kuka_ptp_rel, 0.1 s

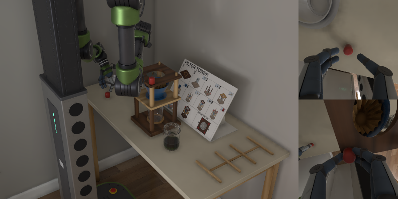R joints -47 -6 122 23 -86 150, 300 78 323, -5 -3 -100, -13 -99 4, 19, tips 0 -18 144, 12 18 146, -12 18 146. L joints 51 -7 79 30 -98 49, 288 390 64, 0 0 -100, 22 -98 0, 43, tips 0 31 145, 12 -30 147, -12 -30 146. Torso joints 824. Base. Camera -596 -1386 1170, 48 71 -52, 83 -56 0

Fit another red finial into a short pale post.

R: PTP_REL {A1 0.10, A2 0.09, A3 0.06, A4 0.05, A5 -0.18, A6 -0.03}
R: GRIP(4.8)
R: SET_thumb({thumb_x 0.0, thumb_y -7.0, thumb_z 2.0})
R: SET_index({index_x 0.0, index_y 7.0, index_z 3.0})
R: SET_middle({middle_x 0.0, middle_y 7.0, middle_z 2.0})
L: PTP_REL {A1 -0.08, A2 0.11, A3 -1.34, A4 -0.12, A5 1.49, A6 -0.76}
